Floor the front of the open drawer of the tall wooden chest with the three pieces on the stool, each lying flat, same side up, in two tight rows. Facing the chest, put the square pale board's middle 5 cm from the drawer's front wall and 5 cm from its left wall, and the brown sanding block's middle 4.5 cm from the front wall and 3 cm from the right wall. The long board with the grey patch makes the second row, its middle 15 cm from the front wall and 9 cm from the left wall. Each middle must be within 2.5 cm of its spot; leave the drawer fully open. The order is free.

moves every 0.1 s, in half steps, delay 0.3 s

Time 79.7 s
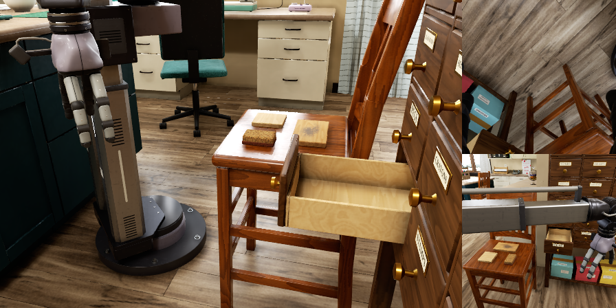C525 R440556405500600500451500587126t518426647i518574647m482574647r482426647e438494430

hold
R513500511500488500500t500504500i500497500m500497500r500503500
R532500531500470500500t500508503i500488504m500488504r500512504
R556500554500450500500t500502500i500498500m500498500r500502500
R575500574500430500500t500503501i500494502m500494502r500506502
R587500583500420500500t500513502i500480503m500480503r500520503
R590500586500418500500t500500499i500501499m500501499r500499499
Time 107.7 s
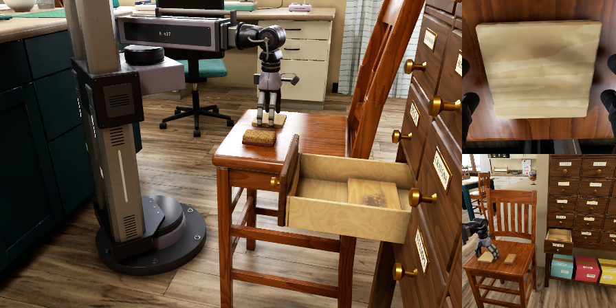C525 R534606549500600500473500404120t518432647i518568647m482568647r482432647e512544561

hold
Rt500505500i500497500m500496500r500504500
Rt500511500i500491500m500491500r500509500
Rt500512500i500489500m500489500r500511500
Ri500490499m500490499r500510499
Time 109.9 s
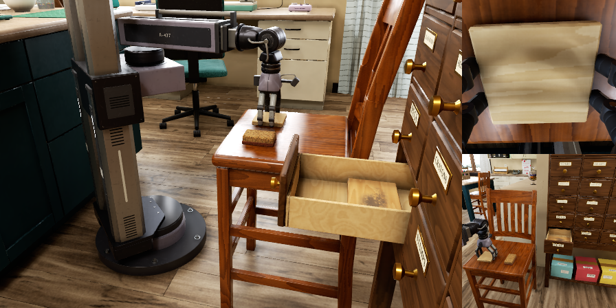C525 R534605549500600500473500404095t518443648i518554647m482554647r482443647e512544561

R500442500e500456500
R500442500t500510501m500480500r500524500e500456500
R500444500e500456500
R500452500e500454500
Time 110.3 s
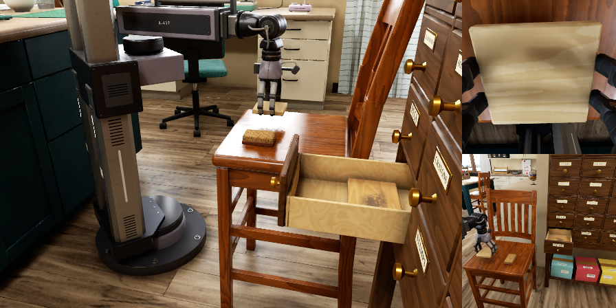C525 R534595549500600500473500404095t518443648i518554647m482554647r482444647e512535561

R500468500e499468498
hold
hold
hold
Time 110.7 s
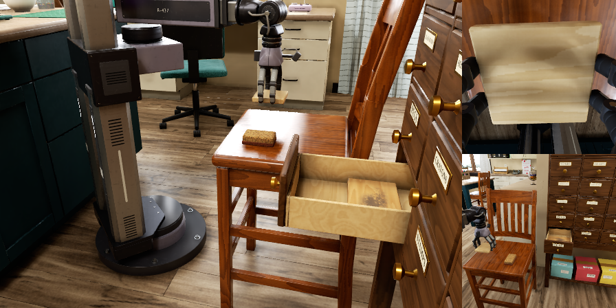C525 R534585549500600500473500404095t518443648i518554647m482554647r482444647e512525561

hold
R500500475
R502500444
R510500416
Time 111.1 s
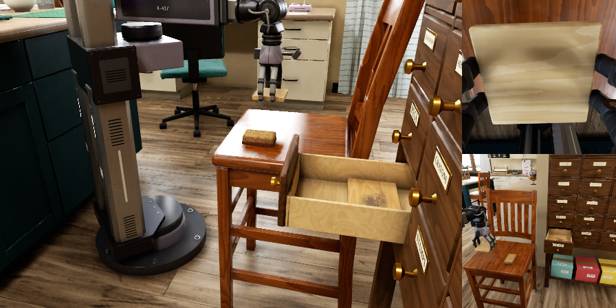C525 R534585549500600500473500404095t518443648i518554647m482554647r482444647e512523561

R515500399
R521500390
R529500388
R534500392
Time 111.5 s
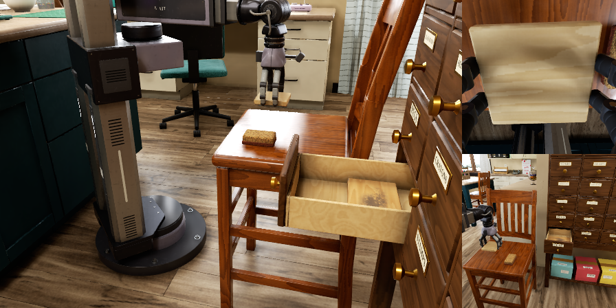C525 R534585539500600500473500404095t518443648i518554647m482554647r482444647e513523552

R536500393
R538500392
R538500396
R537500395
